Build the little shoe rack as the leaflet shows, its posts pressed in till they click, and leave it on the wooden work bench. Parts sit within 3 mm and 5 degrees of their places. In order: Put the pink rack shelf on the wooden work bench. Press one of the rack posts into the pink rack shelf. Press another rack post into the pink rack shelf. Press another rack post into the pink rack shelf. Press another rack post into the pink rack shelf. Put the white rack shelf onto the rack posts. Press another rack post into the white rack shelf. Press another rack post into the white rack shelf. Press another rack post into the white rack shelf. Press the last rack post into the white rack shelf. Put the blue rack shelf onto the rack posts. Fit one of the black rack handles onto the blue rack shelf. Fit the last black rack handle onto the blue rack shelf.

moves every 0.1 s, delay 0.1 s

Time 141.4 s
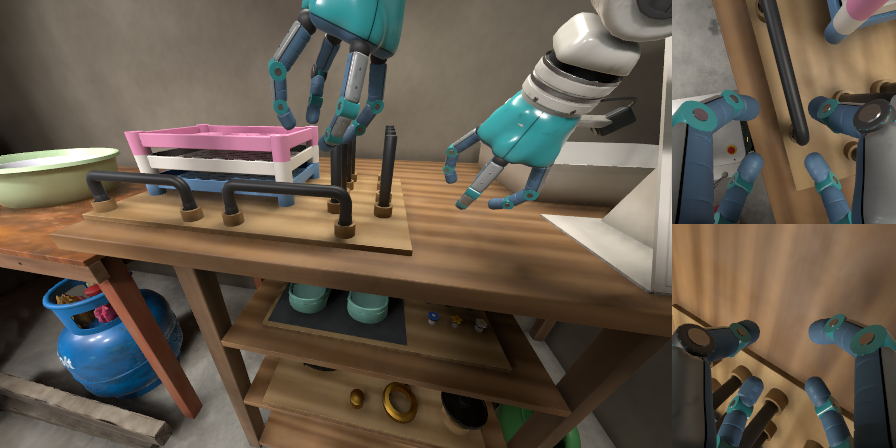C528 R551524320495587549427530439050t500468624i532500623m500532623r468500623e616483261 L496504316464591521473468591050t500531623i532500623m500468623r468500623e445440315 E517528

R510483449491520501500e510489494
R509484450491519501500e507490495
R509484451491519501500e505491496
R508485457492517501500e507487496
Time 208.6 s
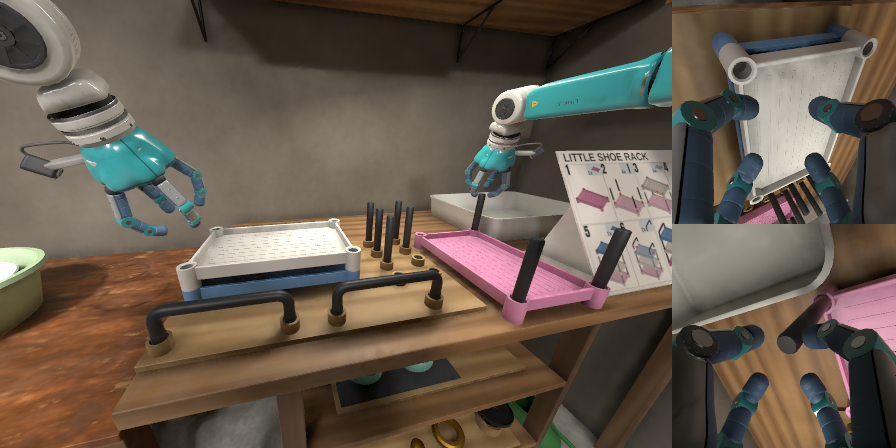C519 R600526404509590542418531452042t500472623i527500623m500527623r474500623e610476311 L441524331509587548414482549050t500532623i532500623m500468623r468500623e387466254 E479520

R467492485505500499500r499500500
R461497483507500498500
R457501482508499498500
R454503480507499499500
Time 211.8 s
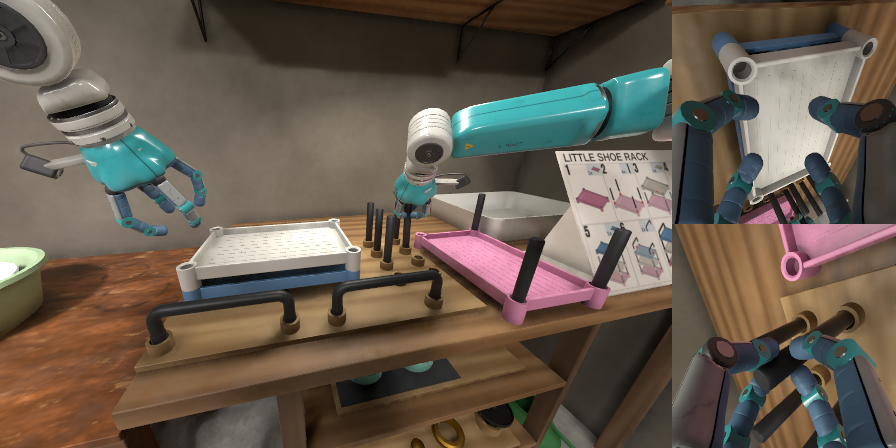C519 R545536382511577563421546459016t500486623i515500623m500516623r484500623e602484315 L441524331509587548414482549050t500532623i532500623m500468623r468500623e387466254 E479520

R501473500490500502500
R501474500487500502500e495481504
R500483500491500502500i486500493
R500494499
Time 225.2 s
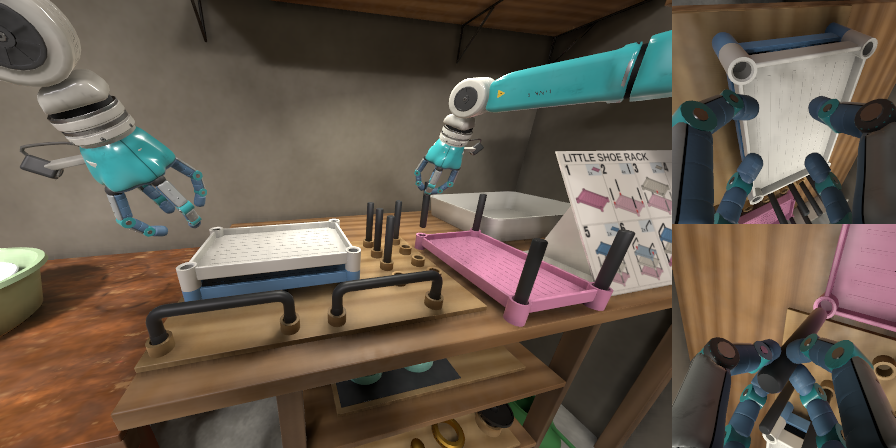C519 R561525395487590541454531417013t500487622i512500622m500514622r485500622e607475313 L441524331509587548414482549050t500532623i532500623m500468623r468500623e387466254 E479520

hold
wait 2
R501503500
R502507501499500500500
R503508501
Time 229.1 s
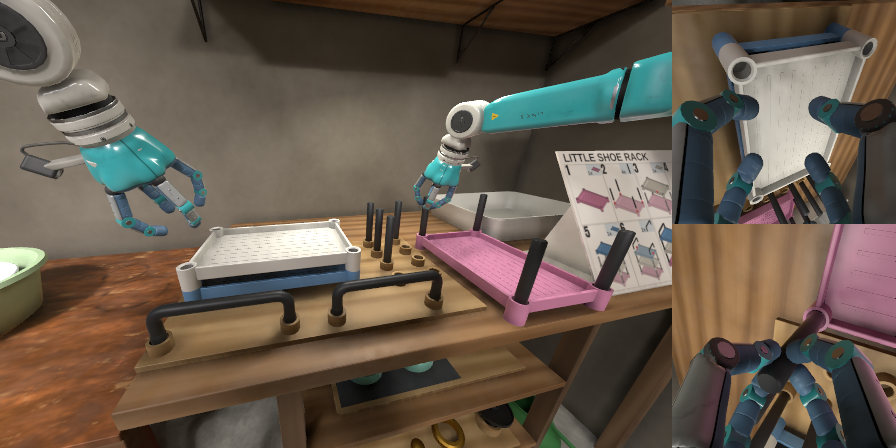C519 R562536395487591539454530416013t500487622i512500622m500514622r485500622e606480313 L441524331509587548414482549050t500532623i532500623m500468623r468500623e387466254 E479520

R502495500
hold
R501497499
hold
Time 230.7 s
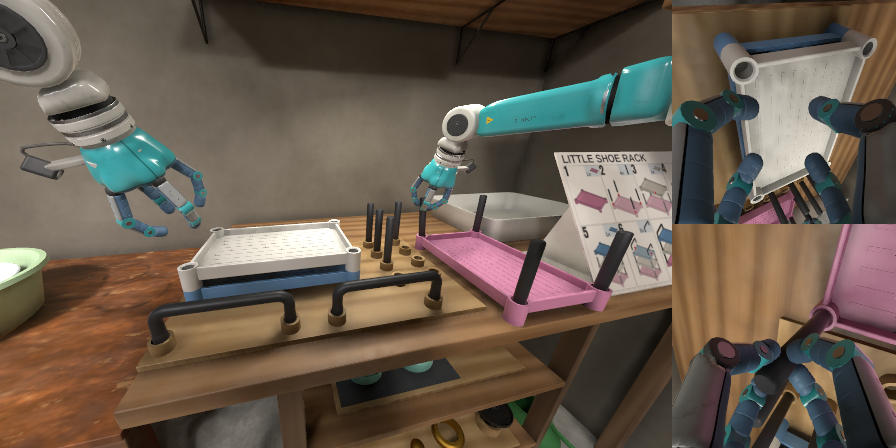C519 R561537397487590541454531417013t500487622i512500622m500514622r484500622e604482315 L441524331509587549414482549050t500532623i532500623m500468623r468500623e387467254 E479520

R502515500
hold
R501514499
R502508497
R503502495
R503499496
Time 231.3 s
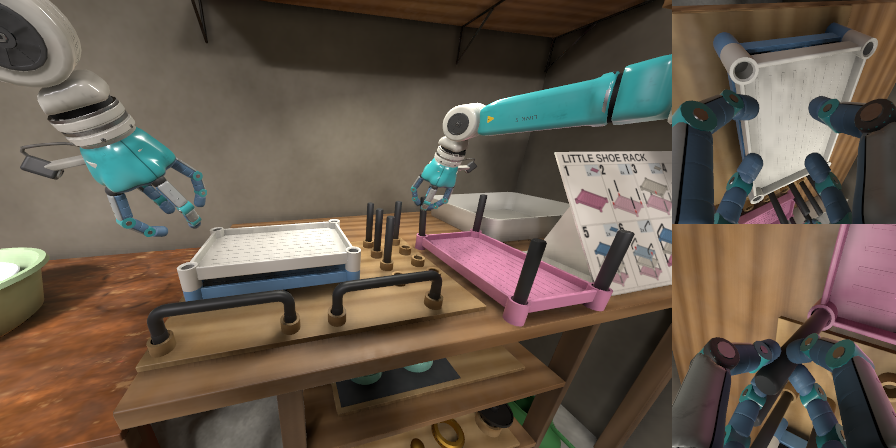C519 R561537396487591540454530416013t500487622i512500622m500513622r485500622e605481314 L441524331509587548414482549050t500532623i532500623m500468623r468500623e387467254 E479520

R501498497
R501497499
hold
hold
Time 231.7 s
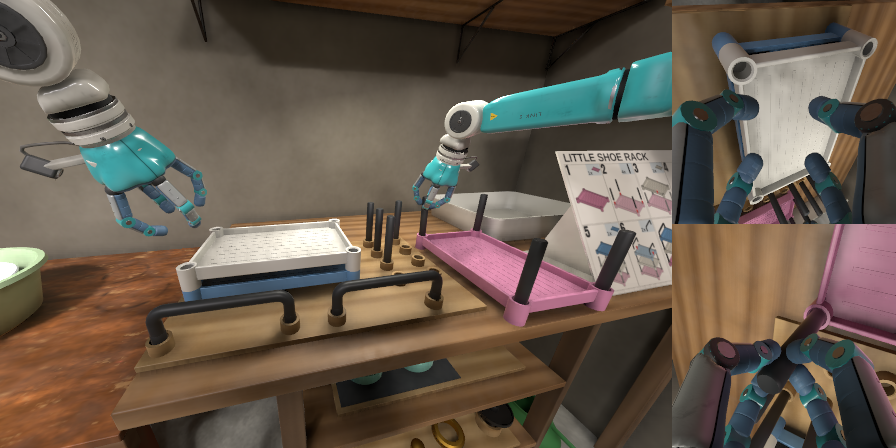C519 R561536395487591539454530416013t500487622i512500622m500513622r485500622e606481313 L441524331509587548414482549050t500532623i532500623m500468623r468500623e387466254 E479520

hold
R500497499
R500496499
R501495499
R501494499
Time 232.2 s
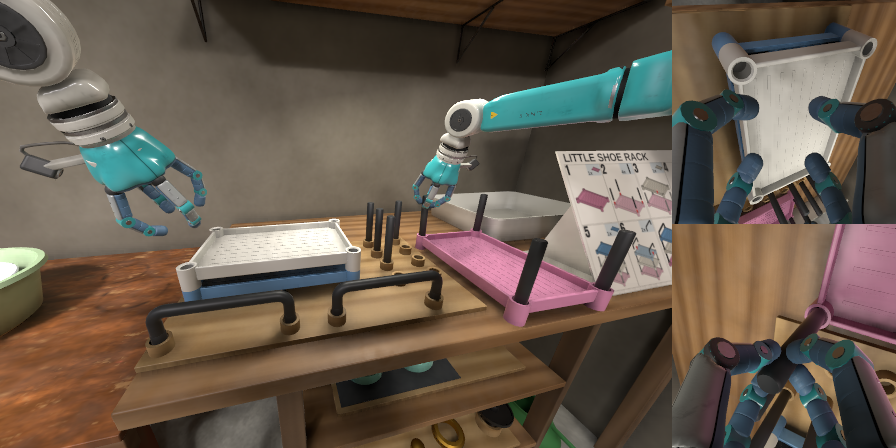C519 R562535395487591539454530416013t500487622i512500622m500513622r485500622e606480313 L441524331509587548414482549050t500532623i532500623m500468623r468500623e387466254 E479520

hold
hold
hold
R500489499
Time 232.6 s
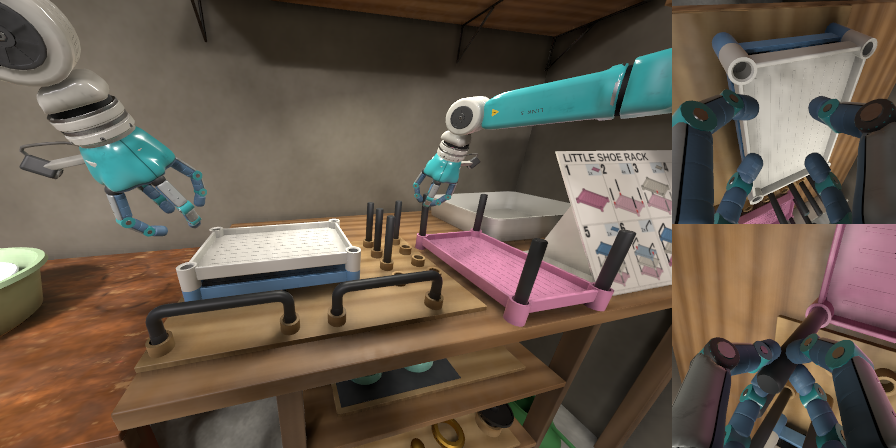C519 R562535395487591539454530416013t500487622i512500622m500513622r485500622e606480313 L441524331509587548414482549050t500532623i532500623m500468623r468500623e387466254 E479520

R500479499500501500500
R500471499500504500500
R499468498500508500500
R500465498500512500500
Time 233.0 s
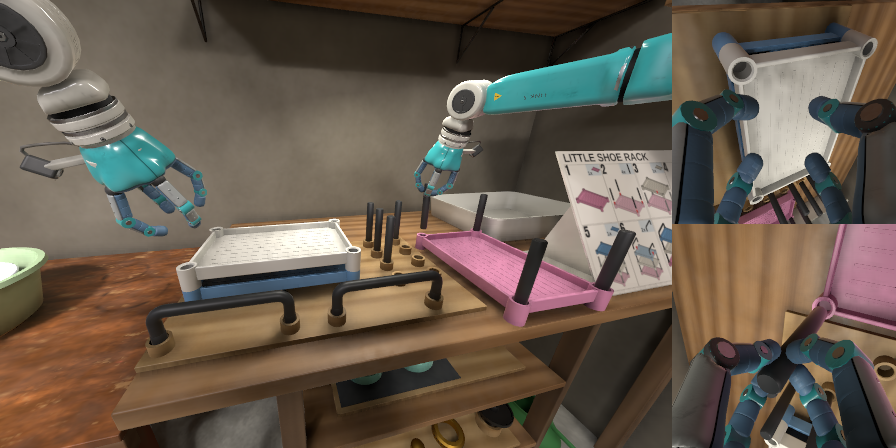C519 R561524395489591540450530419013t500487622i512500622m500513622r485500622e606475314 L441524331509587548414482549050t500532623i532500623m500468623r468500623e387466254 E479520

R500465498500514500500
R500473499500513500500
R500484499500511500500
R500499499500511500500
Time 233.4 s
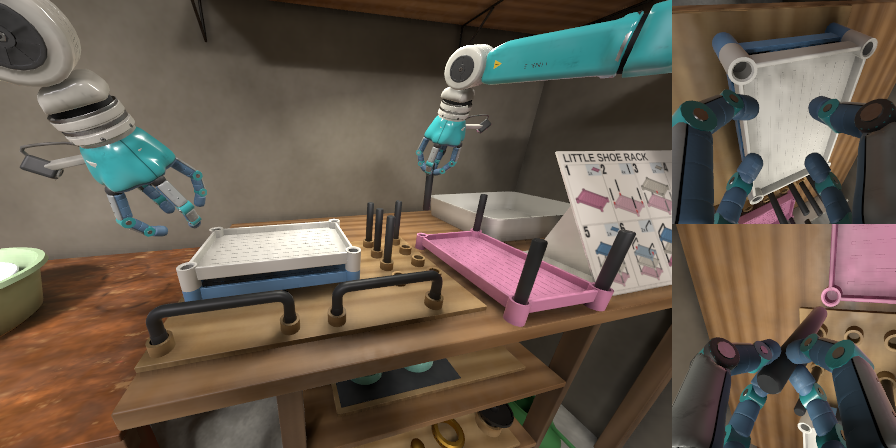C519 R562513395497591541435529430013t500487622i512500622m500513622r485500622e604471314 L441524331509587548414482549050t500532623i532500623m500468623r468500623e387466254 E479520

R500510499500512499500
R500521499500513499500
R500527499500513500500
R500525499500512500500
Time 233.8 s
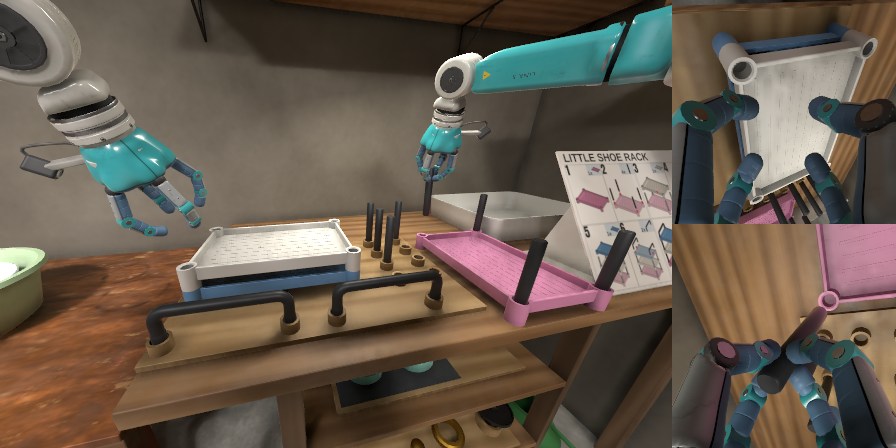C519 R562522395505591541423530443013t500487622i512500622m500513622r485500622e602474316 L441524331509587548414482549050t500532623i532500623m500468623r468500623e387466254 E479520

R500518499500509500500
R500508499
hold
hold
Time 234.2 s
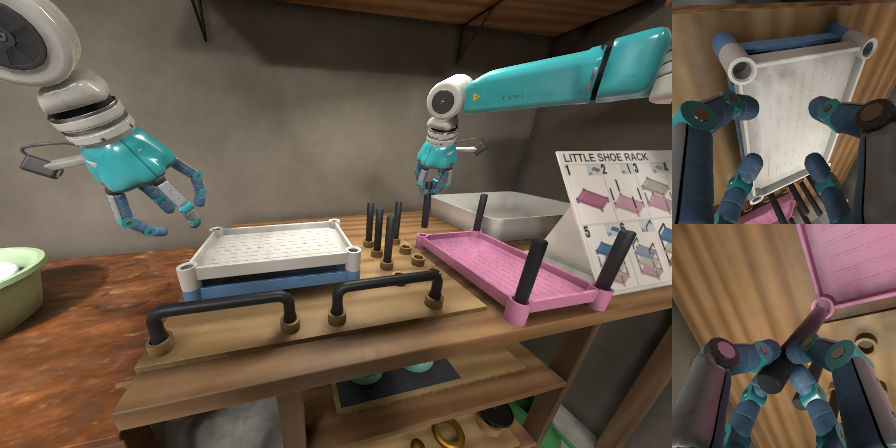C519 R562527395508591540419529449013t500487622i512500622m500513622r485500622e601476316 L441524331509587548414482549050t500532623i532500623m500468623r468500623e387466254 E479520

hold
R501504499501500501500
R502509499501500502500
R502511499
R500509499
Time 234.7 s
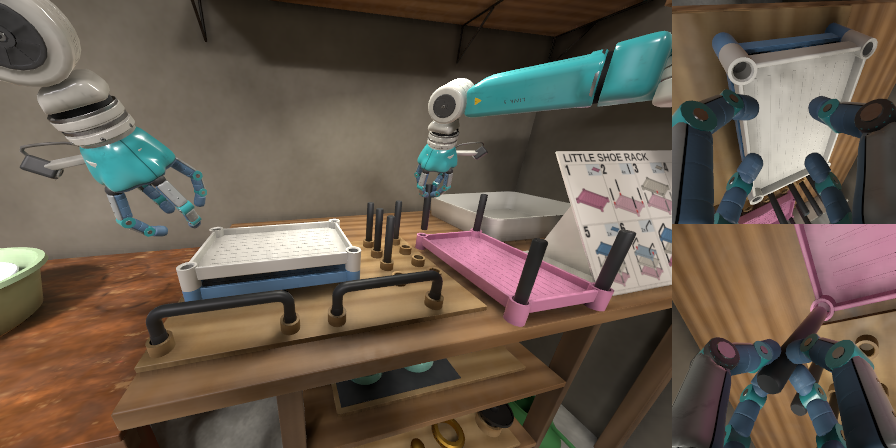C519 R562530395507591541418528450013t500487622i512500622m500513622r485500622e602478316 L441524331509587548414482549050t500532623i532500623m500468623r468500623e386466254 E479520

R500509499
R500509499
R500510499
R500510499
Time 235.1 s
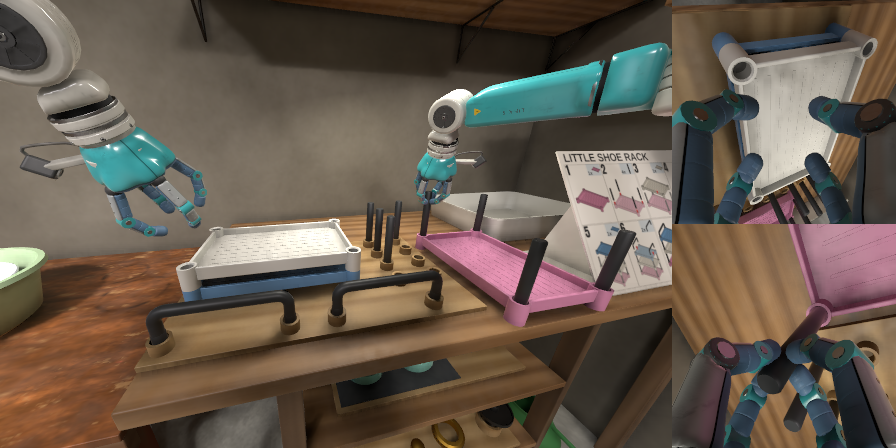C519 R562534395506591541418528449013t500487622i511500622m500513622r485500622e601480316 L441524331509587548414482549050t500532623i532500623m500468623r468500623e387466254 E479520

R501506499
hold
hold
hold
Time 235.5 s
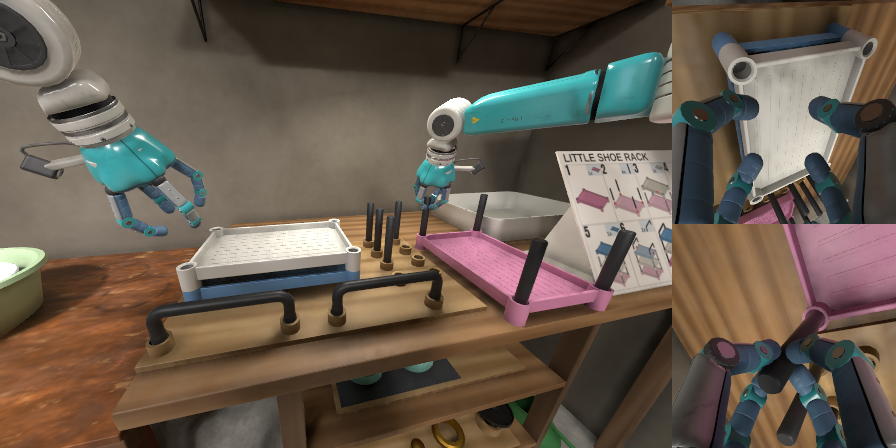C519 R562537395506591541418528449013t500487622i511500622m500513622r485500622e601481316 L441524331509587548414482549050t500532623i532500623m500468623r468500623e387466254 E479520

R500503499
R500507499
R501510499
R501513499
R501513499
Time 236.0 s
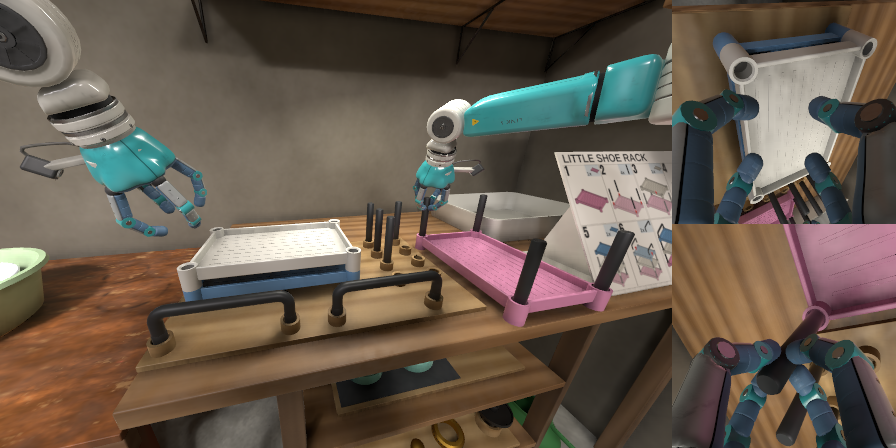C519 R562537395506591542418529450012t500487622i511500621m500513622r485500622e601481316 L441524331509587549414482549050t500532623i532500623m500468623r468500623e387467254 E479520

hold
hold
R501506499
R502499499
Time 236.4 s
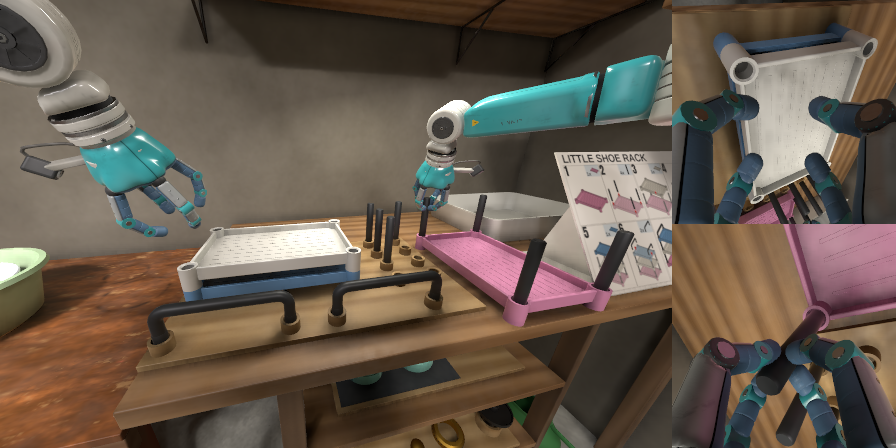C519 R562537395506591542418529450012t500487622i511500621m500513622r485500622e601481316 L441524331509587549414482549050t500532623i532500623m500468623r468500623e387467254 E479520

R501498500
hold
hold
hold
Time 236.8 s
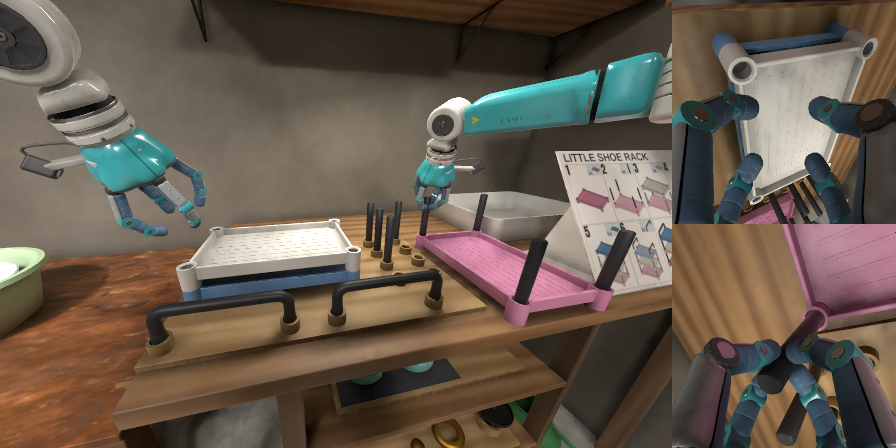C519 R562537395506591541418528449013t500487622i511500621m500513622r485500622e601481316 L441524331509587548414482549050t500532623i532500623m500468623r468500623e387466254 E479520

R501497499
R501495499
R500494499
R500494499
hold
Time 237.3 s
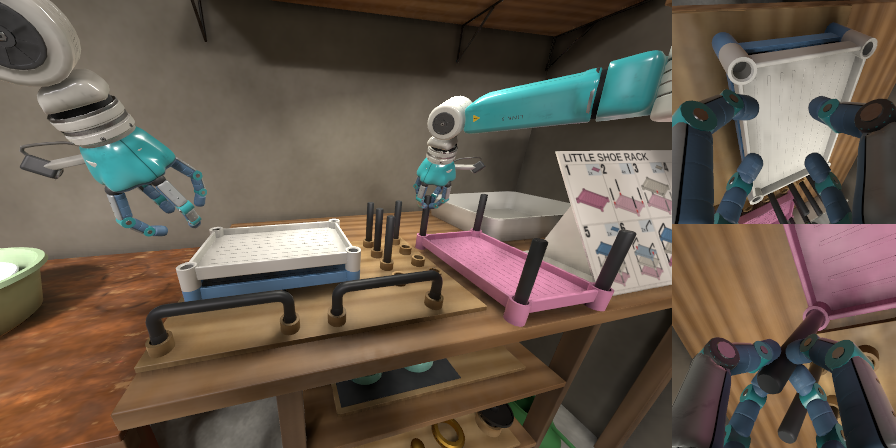C519 R562536395506591541419528449013t500487622i511500622m500513622r485500622e601480316 L441524331509587548414482549050t500532623i532500623m500468623r468500623e387466254 E479520

hold
R500498499
hold
R500497499
R500492500
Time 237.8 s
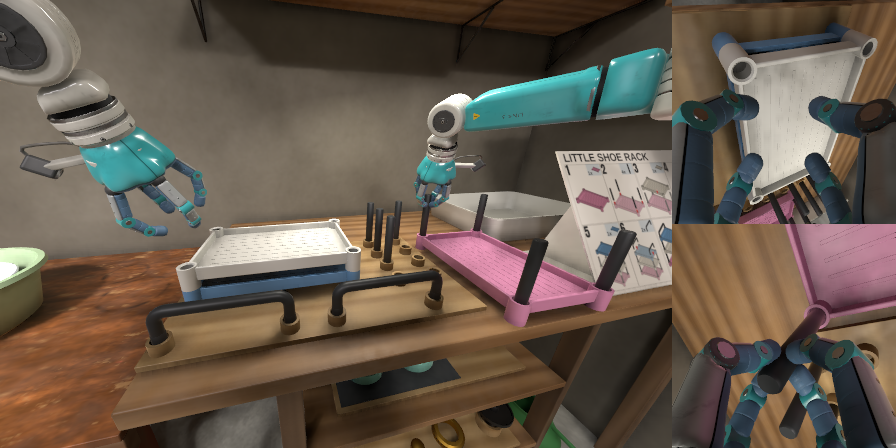C519 R562535395506591541418528449013t500487622i511500622m500513622r485500622e601480316 L441524331509587548414482549050t500532623i532500623m500468623r468500623e387466254 E479520

R500486499
R500481499e501489500
R499479498
R496481495
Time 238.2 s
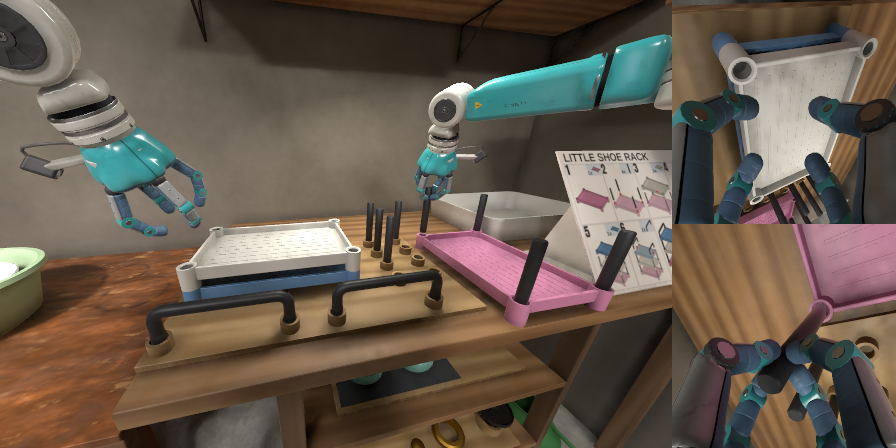C519 R562528394506591541418528450013t500487622i511500622m500513622r485500622e602476316 L441524331509587548414482549050t500532623i532500623m500468623r468500623e387466254 E479520

R491486491
R484494485
R477500480
R475507479
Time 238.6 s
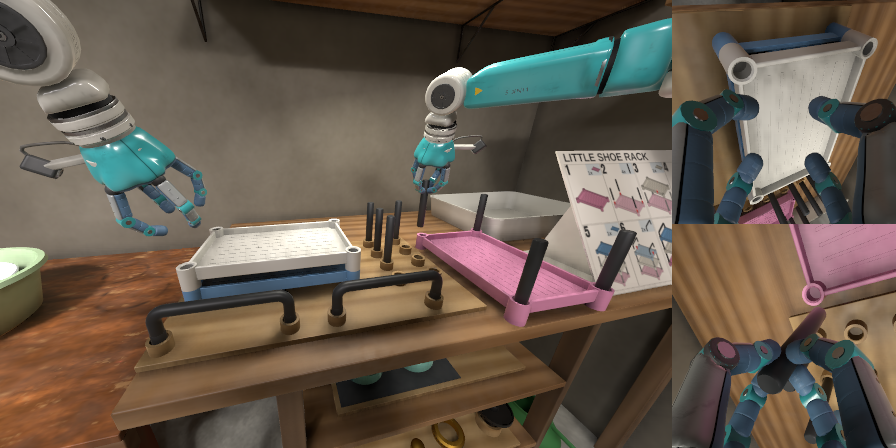C519 R555525389506591541419528449013t500487622i511500622m500513622r485500622e602475316 L441524331509587548414482549050t500532623i532500623m500468623r468500623e387466254 E479520

R478512480
R483512484
R488509489
R493504494
